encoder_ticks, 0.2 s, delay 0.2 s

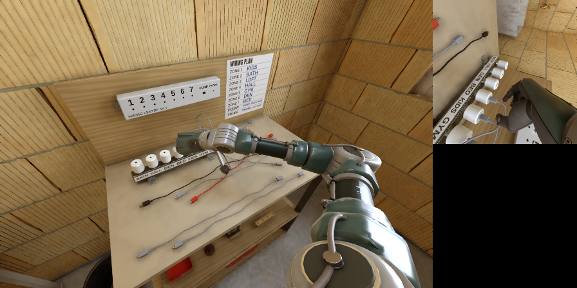R joints 48 68 -54 116 51 -33 -46, 599 -218 174, 83 -21 -52, 21 97 -6, 17, tips 15 24 124, 15 70 125, 6 44 74, -10 40 66, -22 39 60. Torso joints 749. Base. Head -33 41. Camera 123 -51 599, 64 -41 -65, -54 -84 0
2594,2827,1437,3364,2632,1675,1529,17,15,24,124,15,70,125,6,44,74,-10,40,66,-22,39,60,749,0,0,2048,1674,2511

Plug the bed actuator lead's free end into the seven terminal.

2413,2912,1546,3503,2304,1566,1934,17,15,24,124,15,70,125,6,44,74,-10,40,65,-21,39,60,749,0,0,2048,1675,2511
